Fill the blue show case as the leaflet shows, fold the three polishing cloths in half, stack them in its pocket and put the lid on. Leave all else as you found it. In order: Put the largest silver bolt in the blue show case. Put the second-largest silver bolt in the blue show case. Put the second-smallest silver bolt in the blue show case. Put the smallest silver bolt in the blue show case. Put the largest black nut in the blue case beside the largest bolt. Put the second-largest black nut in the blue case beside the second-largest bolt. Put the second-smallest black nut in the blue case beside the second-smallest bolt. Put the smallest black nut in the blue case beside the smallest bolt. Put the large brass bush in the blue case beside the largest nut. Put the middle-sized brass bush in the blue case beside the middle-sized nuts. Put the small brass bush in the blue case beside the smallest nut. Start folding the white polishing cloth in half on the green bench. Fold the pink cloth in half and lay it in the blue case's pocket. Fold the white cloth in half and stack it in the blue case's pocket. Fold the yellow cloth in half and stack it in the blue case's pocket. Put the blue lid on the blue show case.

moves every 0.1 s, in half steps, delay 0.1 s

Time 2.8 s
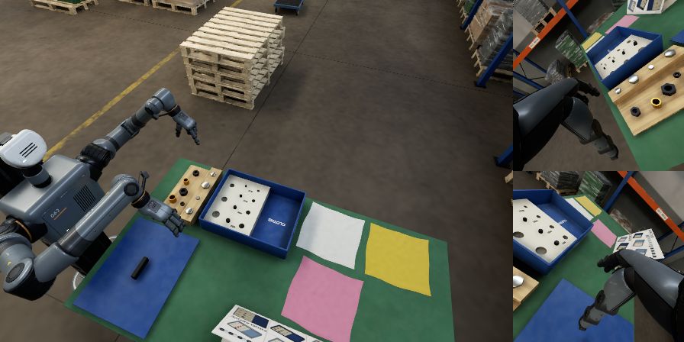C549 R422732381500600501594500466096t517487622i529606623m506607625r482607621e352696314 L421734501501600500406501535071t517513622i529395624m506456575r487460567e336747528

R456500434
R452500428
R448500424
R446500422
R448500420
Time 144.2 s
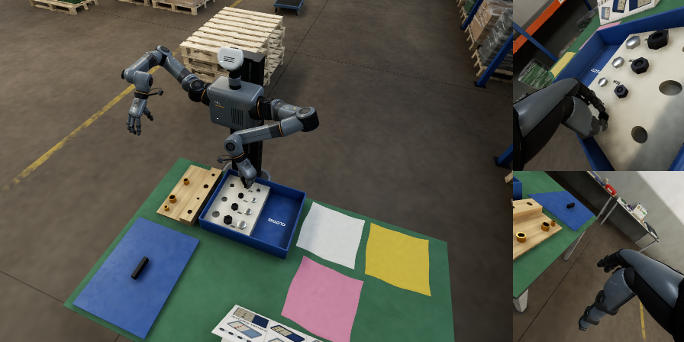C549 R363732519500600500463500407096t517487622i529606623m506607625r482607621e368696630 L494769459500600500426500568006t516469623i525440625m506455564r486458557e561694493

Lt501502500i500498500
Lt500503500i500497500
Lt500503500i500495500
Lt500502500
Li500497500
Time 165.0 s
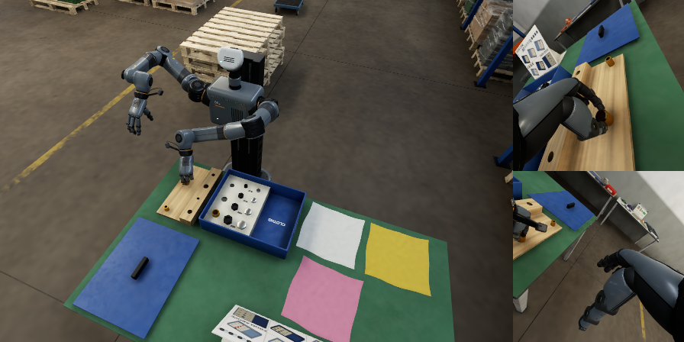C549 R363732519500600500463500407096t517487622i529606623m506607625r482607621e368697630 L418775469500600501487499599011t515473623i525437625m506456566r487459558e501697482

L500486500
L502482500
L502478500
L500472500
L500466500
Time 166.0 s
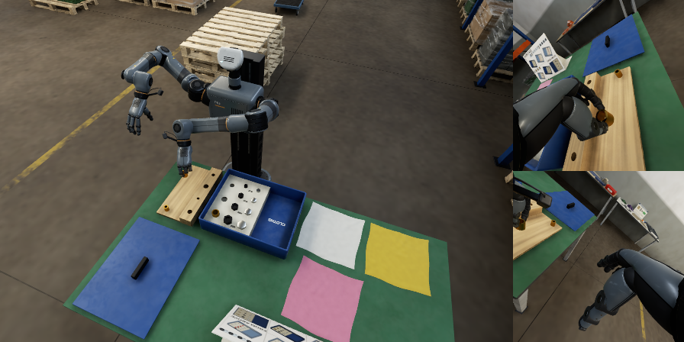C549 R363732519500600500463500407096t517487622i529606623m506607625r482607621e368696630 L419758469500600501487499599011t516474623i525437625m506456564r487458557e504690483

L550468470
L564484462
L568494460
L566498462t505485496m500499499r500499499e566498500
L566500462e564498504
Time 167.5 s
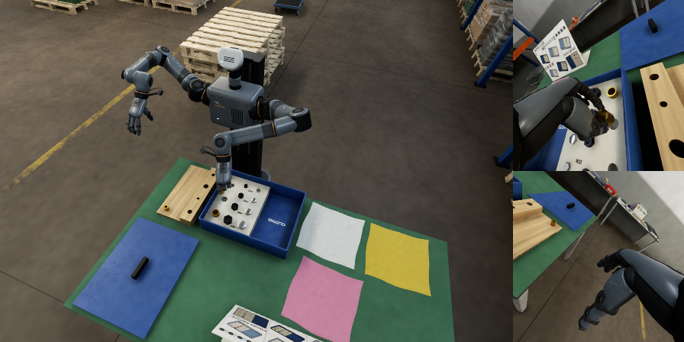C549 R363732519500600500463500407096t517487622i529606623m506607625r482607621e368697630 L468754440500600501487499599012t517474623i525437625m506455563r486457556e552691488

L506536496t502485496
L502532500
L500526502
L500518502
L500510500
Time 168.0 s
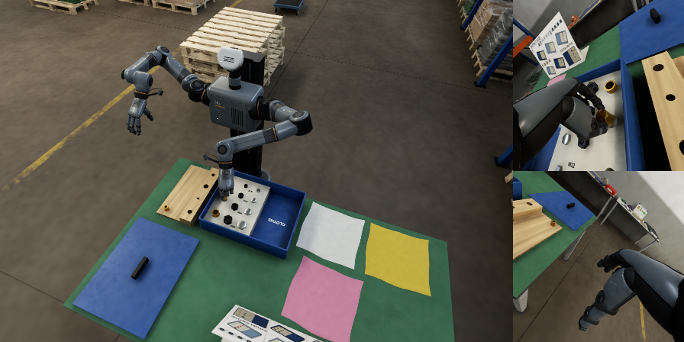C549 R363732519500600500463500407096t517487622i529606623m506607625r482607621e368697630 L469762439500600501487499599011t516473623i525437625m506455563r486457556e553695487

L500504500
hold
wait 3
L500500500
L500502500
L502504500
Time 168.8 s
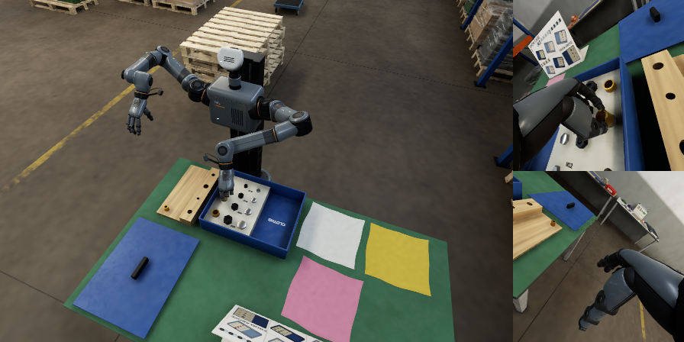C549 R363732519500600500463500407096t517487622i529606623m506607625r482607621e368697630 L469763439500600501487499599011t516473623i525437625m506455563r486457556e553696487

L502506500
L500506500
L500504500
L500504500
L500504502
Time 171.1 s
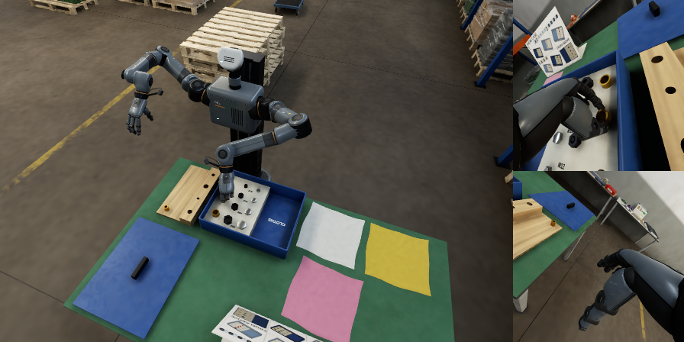C549 R363732519500600500463500407096t517487622i529606623m506607625r482607621e368697630 L469769439500600501487499599014t517475624i525436626m506455563r486457556e553698486

Lt500501500i500499500
Lt500502500i500498499
Lt500503500i500497500
Lt501505500i501493500m500501504r500501504
Lt500502500i500493500m500502507r500503506
Li501493500m500502507r500503507
Lm500500506r500501505
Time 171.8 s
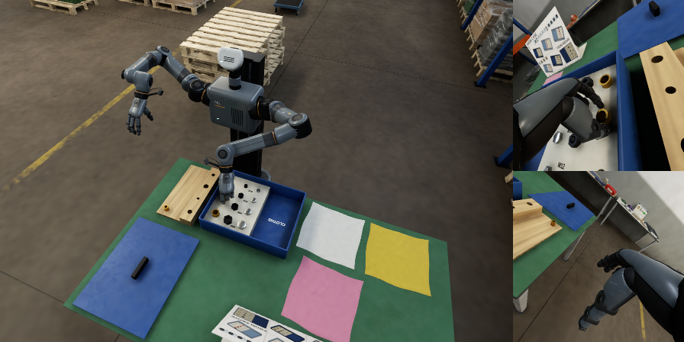C549 R363732519500600500463500407096t517487622i529606623m506607625r482607621e368697630 L469769439500600501487499599021t517479624i526429625m506457569r487459561e553698486

Lt500499500m500499505r500500504
hold
Li500500499m500500502
Li500501500r500500501
Li500502500
L500494500e498490502
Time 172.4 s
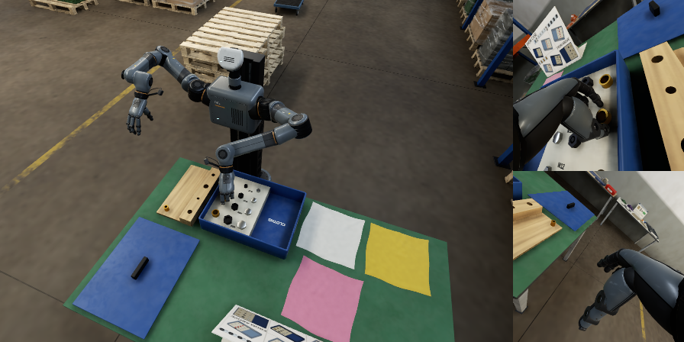C549 R363732519500600500463500407096t517487622i529606623m506607625r482607621e368697630 L469769439500600501487499599021t517479624i526426625m506456575r487460566e553698486

L500486500t500498500
L500478500t500500499i500501500
L500470502t500501500
L496462500t500501500
L490454498
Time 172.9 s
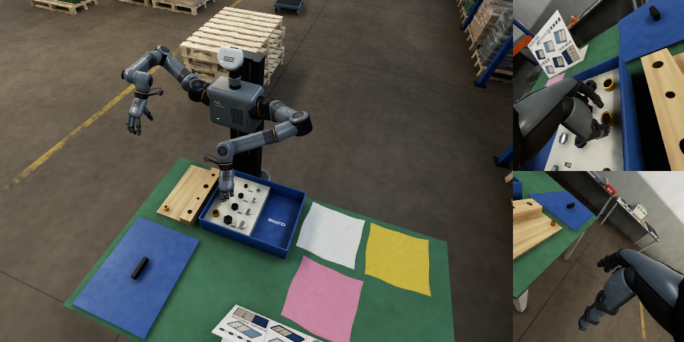C549 R363732519500600500463500407096t517487622i529606623m506607625r482607621e368696630 L469763439500600501487499599020t517478623i526428625m506456575r487460567e553695487

L476458496
L454470494
L436486490
L426496488e428492478
L422500488
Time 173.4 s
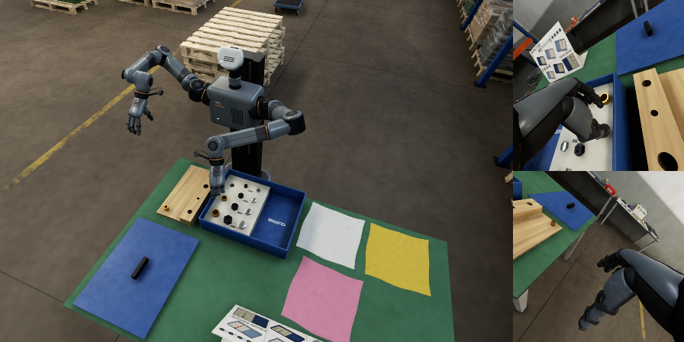C549 R363732519500600500463500407096t517487622i529606623m506607625r482607621e368696630 L458755437500600501487499599020t517479624i526428625m506456575r487460567e545693484

L420498490
L422498490
L422500488498500500500
L422500488e422506496
L422500490e422506502
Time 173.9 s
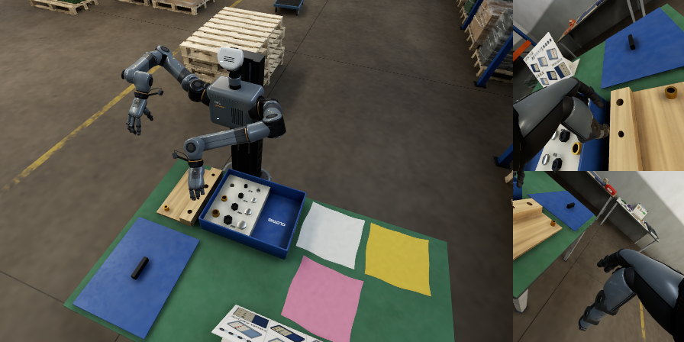C549 R363732519500600500463500407096t517487622i529606623m506607625r482607621e368696630 L436755434501600501487499599020t517479624i526428625m506456575r487460567e523694480

L422498490e424512504
L422498490e422518506
L422500488e422522512
L424502488e420524518
L432510490e428526520
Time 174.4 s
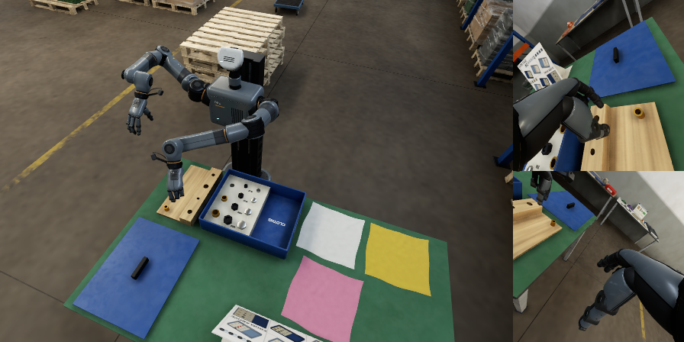C549 R363732519500600500463500407096t517487622i529606623m506607625r482607621e368696630 L414755431501600501487499599020t517479624i526428625m506456575r487460567e501697481

L444524492e440528520
L462536494
L480542496
L490540496
L494534498
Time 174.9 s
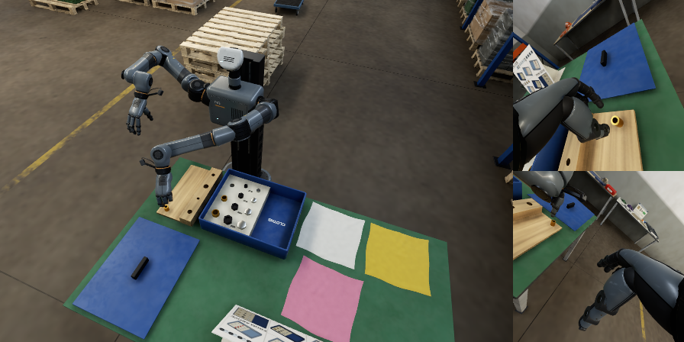C549 R363732519500600500463500407096t517487622i529606623m506607625r482607621e368696630 L402764429500600501487499599020t517479624i526428625m506456575r487460567e485705486

L496528500
L496518500
L498510500
L500506500
hold
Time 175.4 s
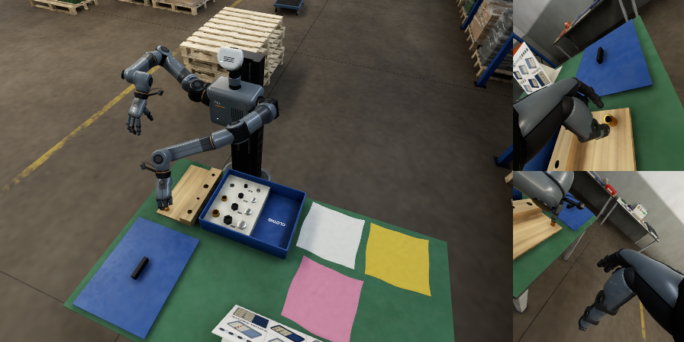C549 R363732519500600500463500407096t517487622i529606623m506607625r482607621e368696630 L401769429500600501487499599020t517479624i526428625m506456575r487460567e484709486

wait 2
L500502500
L500508498
L500512498
L500514500
L500514500
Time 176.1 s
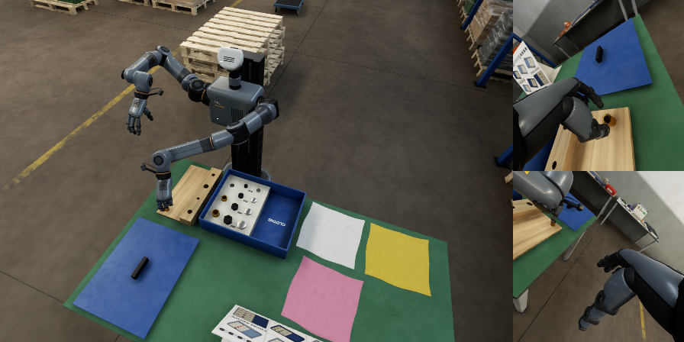C549 R363732519500600500463500407096t517487622i529606623m506607625r482607621e368696630 L401771429500600501487499599020t517479624i526428625m506456575r487460567e483711486

L502514500
L502512500
L500510500
L500508500
L500506500
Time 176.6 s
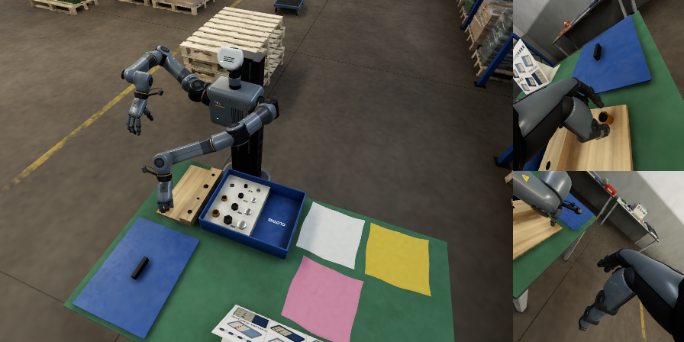C549 R363732519500600500463500407096t517487622i529606623m506607625r482607621e368696630 L401775429500600501487499599020t517479624i526428625m506456575r487460567e483712486

hold
hold
hold
Lt500495500i500504500
hold
Lt500495500i500504500
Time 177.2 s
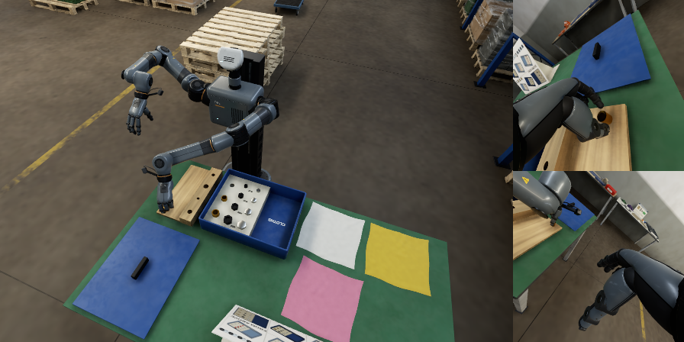C549 R363732519500600500463500407096t517487622i529606623m506607625r482607621e368696630 L401776429500600501487499599017t517476624i526431625m506456575r487460567e483713486

Lt500496500i500504500
Lt500496500i500504500
Lt500496500i500504500
Lt500496500i500504500
Lt500499500i500501500
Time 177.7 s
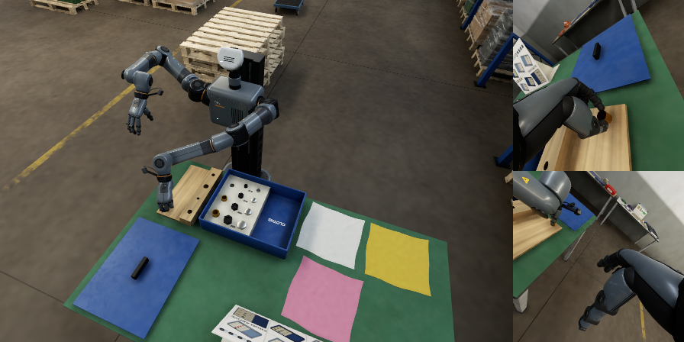C549 R363732519500600500463500407096t517487622i529606623m506607625r482607621e368696630 L401776429500600501487499599008t517471624i525436625m506456575r487460567e483713486

Lt501495498i500505498m500500499r500500499
Lt501490497i499510497m500500497r500500497
Lt501488496i499512496
L500500500m500500497r500500497
Lt502488497i499512496m500500497r500500497
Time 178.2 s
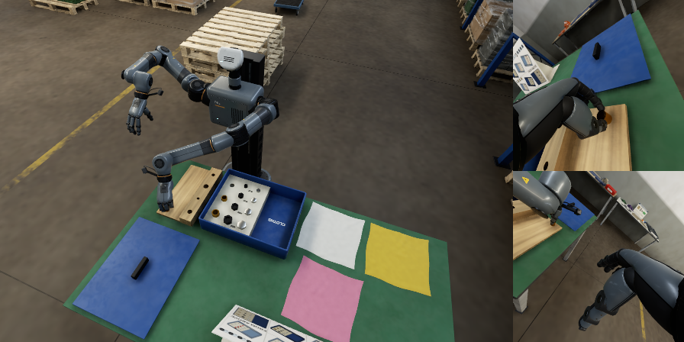C549 R363732519500600500463500407096t517487622i529606623m506607625r482607621e368696630 L401776429500600501487499599006t516469623i525438624m506456572r487460564e483713486

Lt503489497m500500497r500500497
Lm500500497r500500497
hold
Lm500500497r500499497
hold
L500496500t504488497m500500497
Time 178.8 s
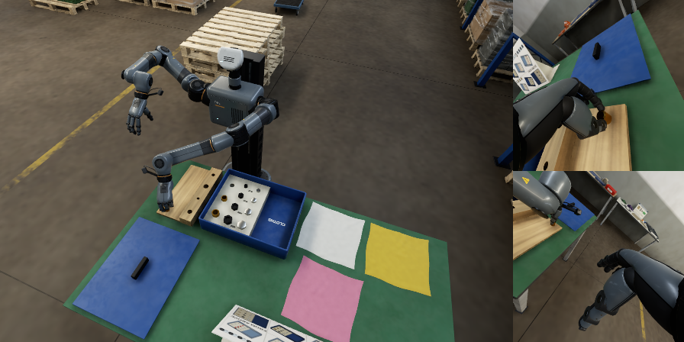C549 R363732519500600500463500407096t517487622i529606623m506607625r482607621e368696630 L401776429500600501487499599005t515469623i525438624m506456567r487460559e483713486

L500490500r500499499
L502486500
L502482500m500499499r500499499
L500478500
L500472500
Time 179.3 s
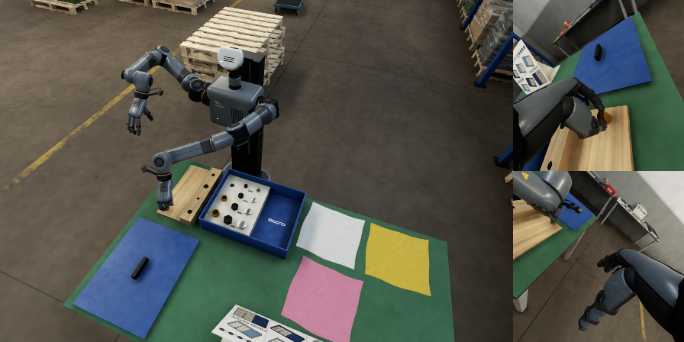C549 R363732519500600500463500407096t517487622i529606623m506607625r482607621e368696630 L401773429500600501487499599006t516469623i525438624m506456564r487458557e484712486

L500464500e504478504
L500456500e504474506
L502450502e504472506
L510446504
L522446510500498500500
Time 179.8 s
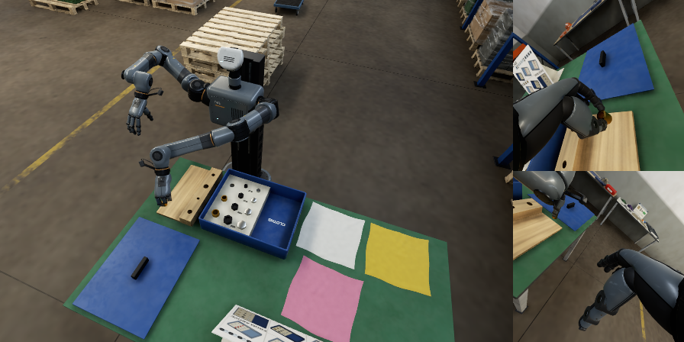C549 R363732519500600500463500407096t517487622i529606623m506607625r482607621e368696630 L401763429500600501487499599006t516469623i525438624m506455564r486458557e484706486

L540456516500494500500
L560472524500492500500
L572488528500492500500
L576498530500490500500
L574500530502490500500e568472492
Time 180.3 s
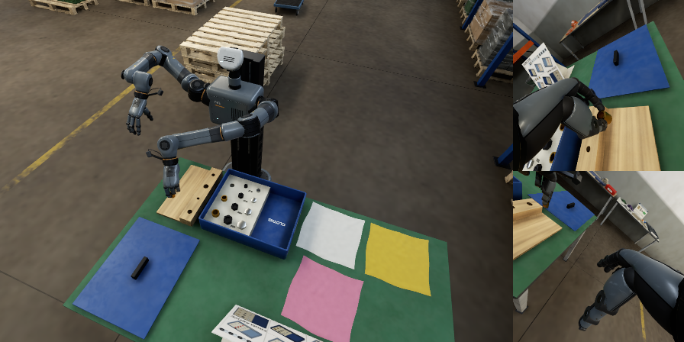C549 R363732519500600500463500407096t517487622i529606623m506607625r482607621e368696630 L414753434499600500482500598006t516469623i525438624m506455564r486458557e499697482

L574500530502490498500
L574502532502490498500
L576502530502490498500
L576502530502490498500
L574502530502490500500
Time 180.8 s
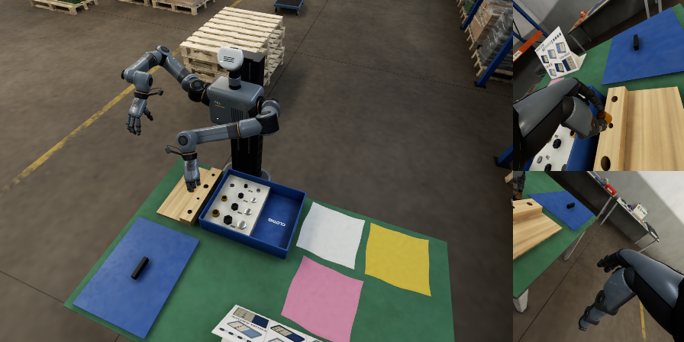C549 R363732519500600500463500407096t517487622i529606623m506607625r482607621e368696630 L434753442499600499473500596006t516469623i525438624m506455564r486458557e518691481

L574502530502490500500
L574500530500490498500e562488514
L574500530500490498500e560488518
L576502532502488498500e562494518
L574502530502488498500e562498518
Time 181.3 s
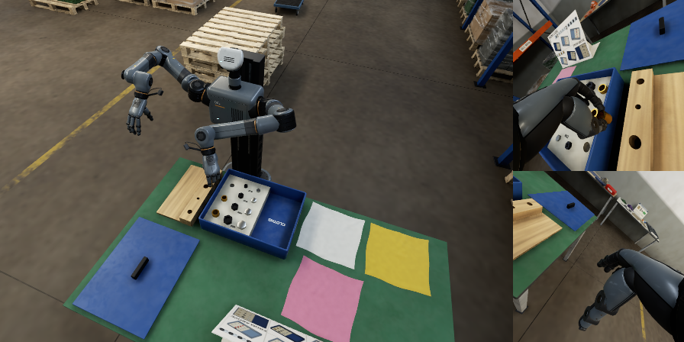C549 R363732519500600500463500407096t517487622i529606623m506607625r482607621e368697630 L455753450499600499464501593006t516469623i525438624m506455564r486458557e536688484

L572502528502490500500e560500522
L568504528502492498500t505488497r500499500
L560508526502492498500
L544520518500494498500
L526534510500496498500
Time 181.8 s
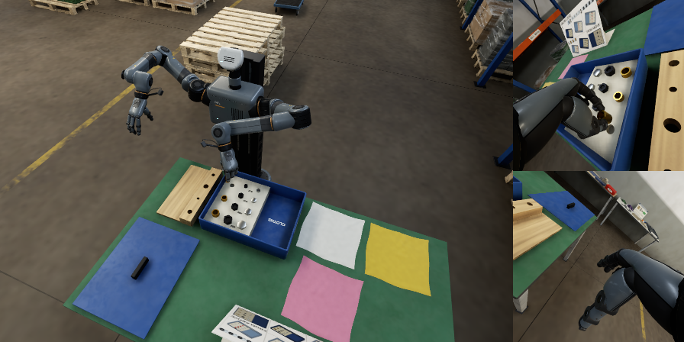C549 R363732519500600500463500407096t517487622i529606623m506607625r482607621e368696630 L474754458500600500456500590006t518469623i525438624m506455564r486457556e553689490

L512538504
L504534500
L500526500t502488497
L500518502
L500512500
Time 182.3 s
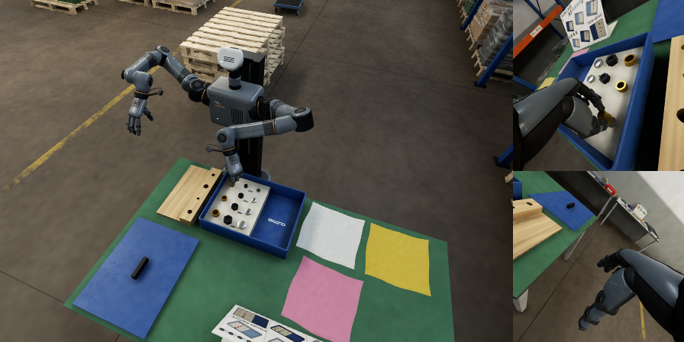C549 R363732519500600500463500407096t517487622i529606623m506607625r482607621e368696630 L478762460500600500454501589007t518469623i525438624m506455564r486457557e554692489

L500506500
hold
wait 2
L498498502
L498500504
L498502504
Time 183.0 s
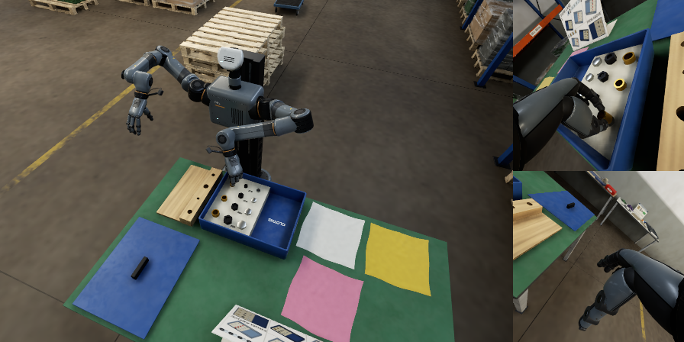C549 R363732519500600500463500407096t517487622i529606623m506607625r482607621e368696630 L477764460500600500454500589006t517469623i525438624m506455564r486457557e554693489

hold
L500502502
L500504502
L500506500
L500504500
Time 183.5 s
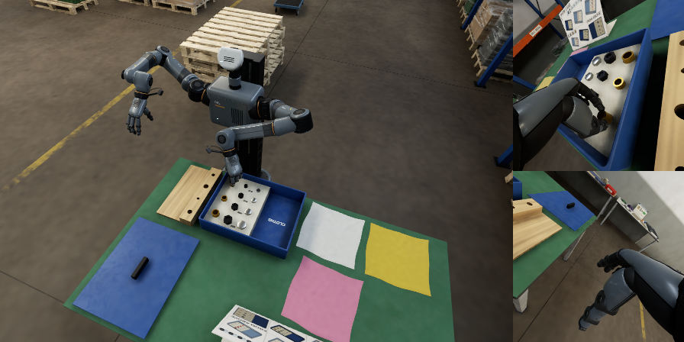C549 R363732519500600500463500407096t517487622i529606623m506607625r482607621e368696630 L477765460500600500454500589006t517469623i525438624m506455564r486457557e554693488

L500504500
L500504500
L500506500
hold
L500504500
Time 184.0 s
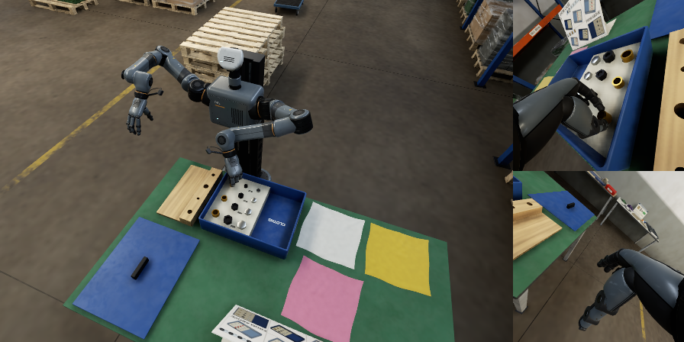C549 R363732519500600500463500407096t517487622i529606623m506607625r482607621e368696630 L477766460500600500454500589006t517469623i525438624m506455564r486457557e553693488

L500504500
L502506502
L502506500
L500504500t501488496
L500502500e498494502
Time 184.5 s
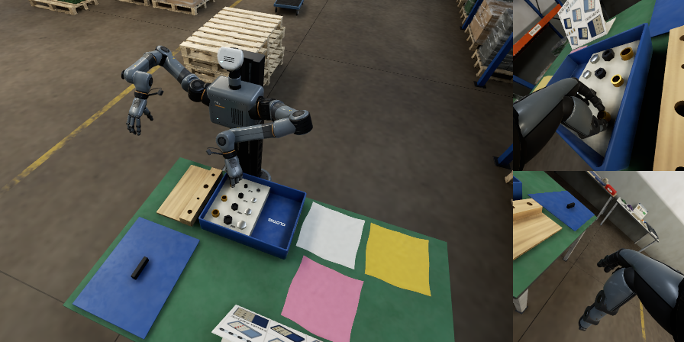C549 R363732519500600500463500407096t517487622i529606623m506607625r482607621e368696630 L477768460500600500454500589006t517469623i525438624m506455564r486457557e553694488

L500502500
L500502500
L500502500
hold
hold
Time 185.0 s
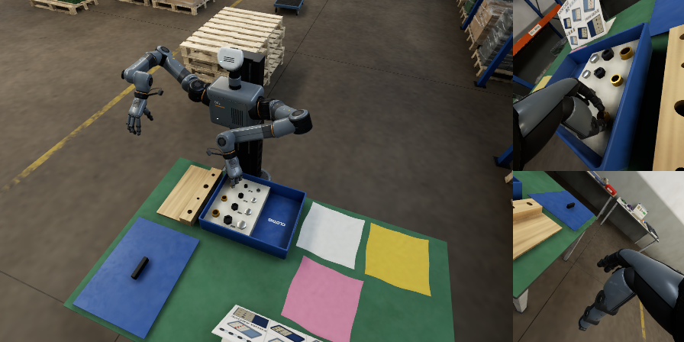C549 R363732519500600500463500407096t517487622i529606623m506607625r482607621e368697630 L477769460500600500454500589006t516469623i525438624m506455564r486457557e553694488

Lt503491498i499509497
Lt501497499i500503499
Lt500501500i500499500
Lt500501500i500499500
Lt500502500i500498500
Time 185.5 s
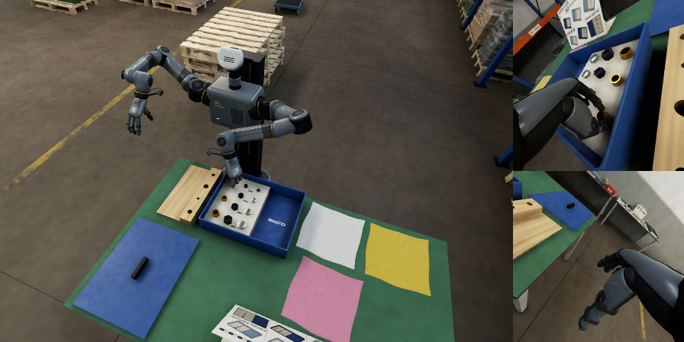C549 R363732519500600500463500407096t517487622i529606623m506607625r482607621e368697630 L477769460500600500454500589008t516470623i525436625m506455564r486457557e553694488

Lt500502500i500498500
Lt500504500i500496500
Li500497500m500501502r500501502
Lt501503500m500500506r500502506
Lt501502500i500499500m500501507r500503507
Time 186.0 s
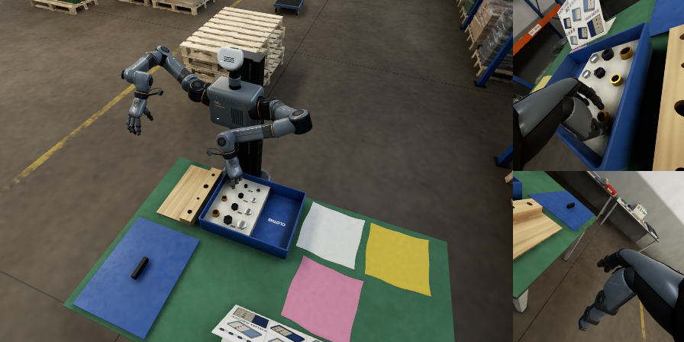C549 R363732519500600500463500407096t517487622i529606623m506607625r482607621e368697630 L477769460500600500454500589014t515474623i525432625m506456565r487458558e553694488

Lm500500507r500502506
Li500499500m500500505r500501504
hold
Lm500500502r500500502
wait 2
L500492500
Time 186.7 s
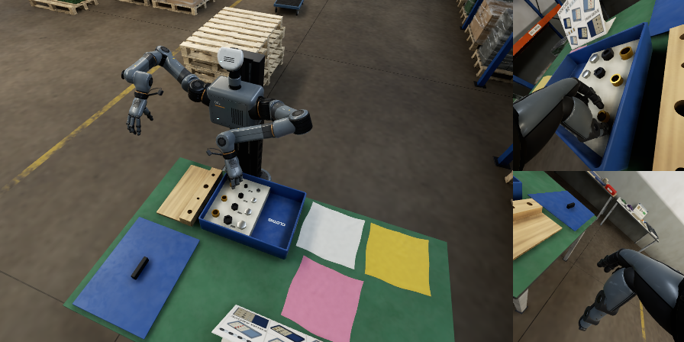C549 R363732519500600500463500407096t517487622i529606623m506607625r482607621e368697630 L477769460500600500454500589016t516476623i526431625m506456575r487460567e553694488

L500482500
L500472500
L500466502
L500462502
L500462500
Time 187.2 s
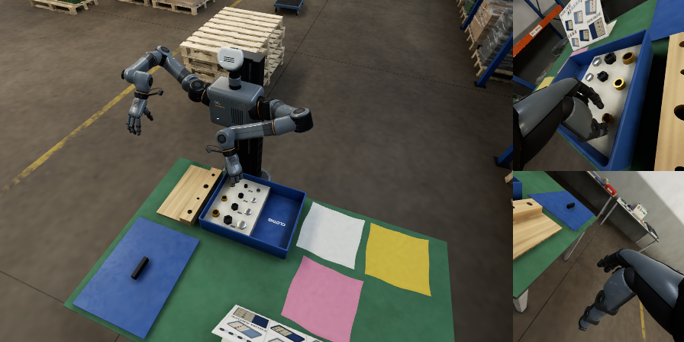C549 R363732519500600500463500407096t517487622i529606623m506607625r482607621e368697630 L477763460500600499454501589016t516476623i526431625m506456575r487460567e554692489

L500464498
L500472500
L500484500
L500494500
hold
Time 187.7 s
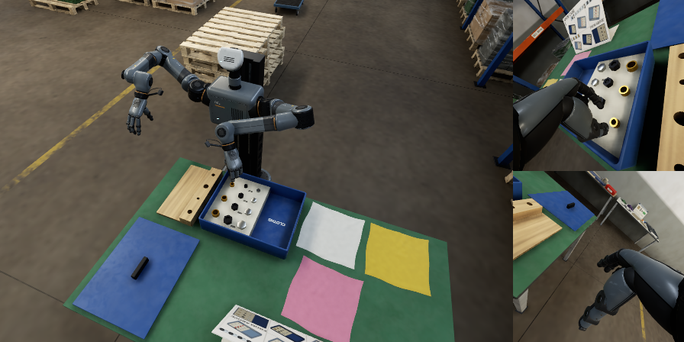C549 R363732519500600500463500407096t517487622i529606623m506607625r482607621e368697630 L477755461500600499454501589016t516476623i526431625m506456575r487460567e555690491

hold
hold
R500492500e500492500 L500494500e500488502
R500480500e500480500 L500482500e500476502
R500470500e500468500 L500468500e502466500
R500458500e500460500 L500458500e502460500
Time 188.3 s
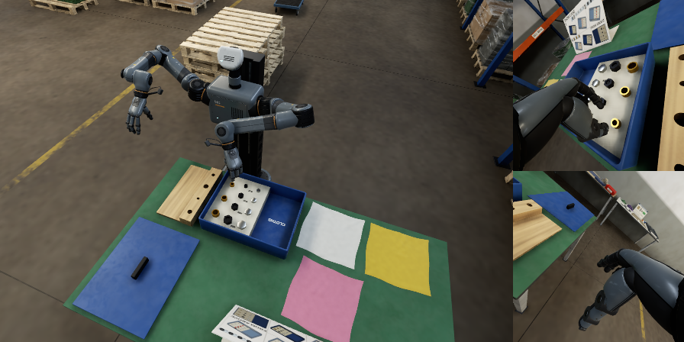C549 R363729519500600500463500407096t517487622i529606623m506607625r482607621e368695630 L477753460500600500454500589016t516476623i526431625m506456575r487460567e555687491

R502448500e500458498 L500450500e502456502
R500454500e500462500 L500452500e502460502
R500460500e500464500 L500458500e502462502
R500464500e500464500 L500466500e502464500
R500466500e500464500 L500468500e502464500
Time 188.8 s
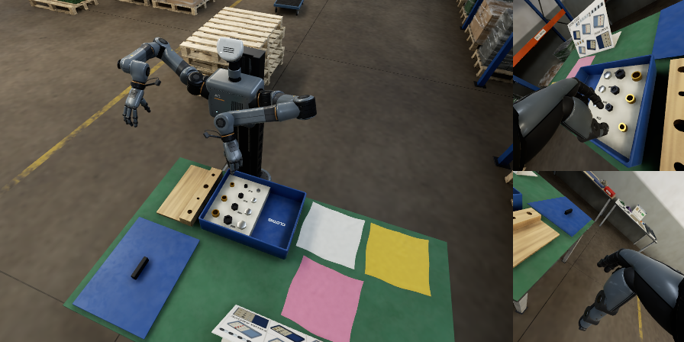C549 R363717519500600500463500407096t517487622i529606623m506607625r482607621e368684630 L477740461500600500454501589016t516476623i526431625m506456575r487460567e555676492

R500464500e500466500 L500464500e502464500
R500464502e500466500 L500462500e502466500
R500466502e500464500 L502466500e502466500
R500466500e500462500 L502466500e502464500
R500464500e500462500 L500464500e500462500
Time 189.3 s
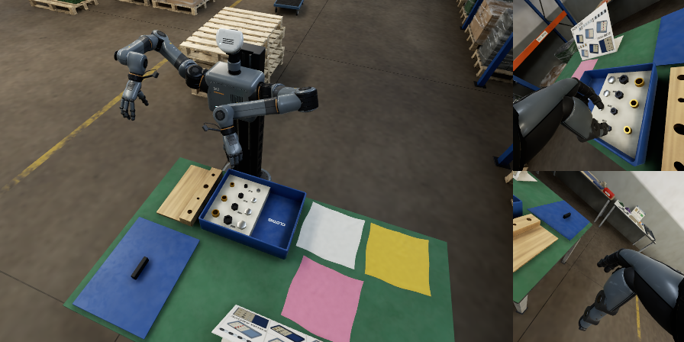C549 R363707519500600500463500407096t517487622i529606623m506607625r482607621e368674630 L477731460500600500454501589016t516476623i526431625m506456575r487460567e555666492

R500462500e500462500 L500462500e500462500
R500462500e500462500 L500462500e500462500
R500462500e500462500 L500464502e500462500
R500468500e500462500 L500468500e500464498
R500476500e500464502 L500476500e500468496
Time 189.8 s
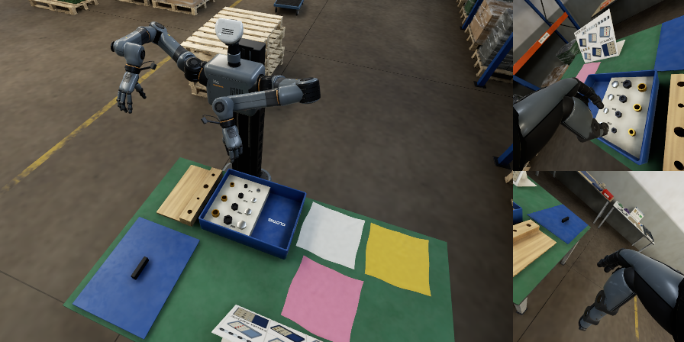C549 R363697519500600500463500407096t517487622i529606623m506607625r482607621e368663630 L477720461500600500454501589016t516476623i526431625m506456575r487460567e555656492

Le500482498
hold
hold
hold
hold
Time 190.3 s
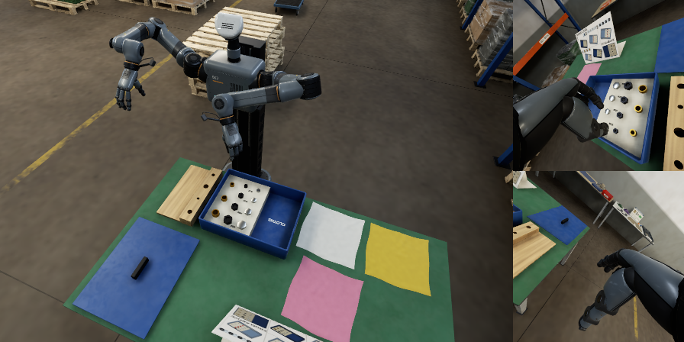C549 R363694519500600500463500407096t517487622i529606623m506607625r482607621e368659630 L477718461500600500454501589016t516476623i526431625m506456575r487460567e555651491

B500500501
B500500506
B500500513
B500500522
R504498498 B500500529
B500500535
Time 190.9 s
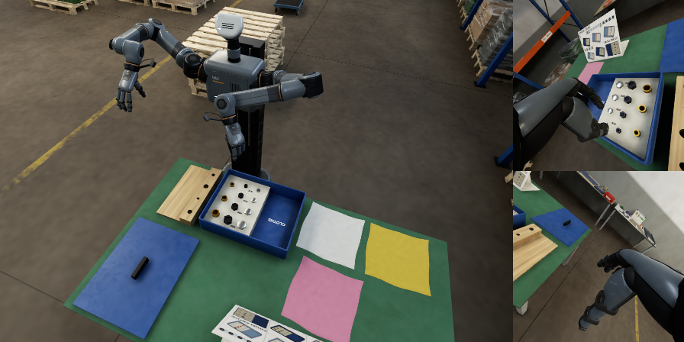C549 R365694515500600500466500406096t517487622i529606623m506607625r482607621e367659626 L481717461501600500451501587016t516476623i526431625m506456575r487460567e558651494

R502500498 B500500541
L502500500 B500500547
B500500553
B500500558
L502500500500498502500 B500500563
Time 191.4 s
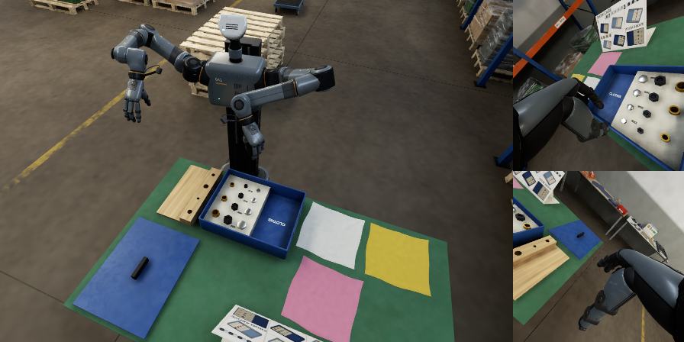C549 R379694497500600500482500402096t517487622i529606623m506607625r482607621e362659607 L503717463501600500438501578016t516476623i526431625m506456575r487460567e573651508

B500500568
R502498500 L502498502500500500500 B500500572
L502498502 B500500575
B500500578
R502500500 B500500581
